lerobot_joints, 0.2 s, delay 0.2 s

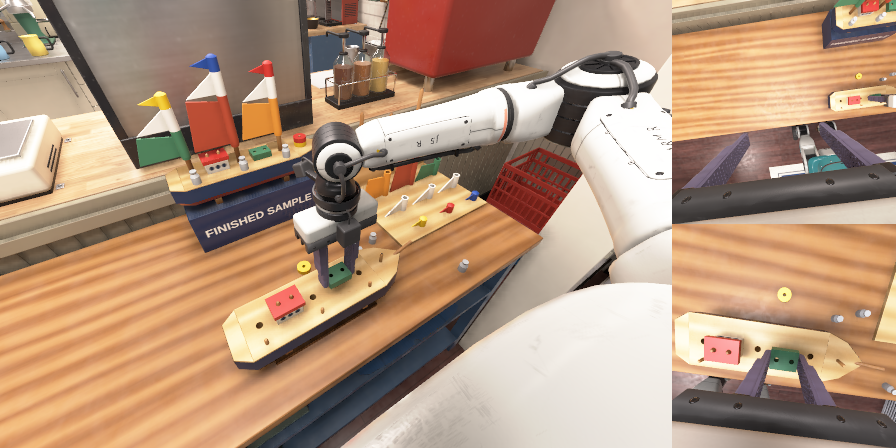R joints 99 51 -107 115 -89 79 -116, 408 -215 108, -1 0 -100, -1 -100 0, 47. L joints 151 30 -123 64 134 -115 28, 433 270 517, 0 0 -100, 0 -100 0, 128. Torso joints 364. Base. Head -32 44. Camera 139 -44 547, 61 -38 -69, -53 -85 0
{"right_j1.pos": 98.9, "right_j2.pos": 50.7, "right_j3.pos": -106.9, "right_j4.pos": 114.9, "right_j5.pos": -88.7, "right_j6.pos": 78.7, "right_j7.pos": -116.4, "right_grip.pos": 37, "left_j1.pos": 151.0, "left_j2.pos": 30.4, "left_j3.pos": -122.9, "left_j4.pos": 64.1, "left_j5.pos": 134.3, "left_j6.pos": -115.3, "left_j7.pos": 28.5, "left_grip.pos": 100, "t1.pos": 363.9, "forward.pos": 0.0, "left.pos": 0.0, "turn_left.pos": 0.0, "pan.pos": -32.2, "tilt.pos": 44.0}

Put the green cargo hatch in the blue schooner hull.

{"right_j1.pos": 98.7, "right_j2.pos": 50.9, "right_j3.pos": -108.1, "right_j4.pos": 115.5, "right_j5.pos": -90.1, "right_j6.pos": 77.1, "right_j7.pos": -115.8, "right_grip.pos": 29, "left_j1.pos": 151.0, "left_j2.pos": 30.1, "left_j3.pos": -122.9, "left_j4.pos": 63.3, "left_j5.pos": 134.3, "left_j6.pos": -115.7, "left_j7.pos": 28.2, "left_grip.pos": 100, "t1.pos": 361.3, "forward.pos": 0.0, "left.pos": 0.0, "turn_left.pos": 0.0, "pan.pos": -32.1, "tilt.pos": 43.9}
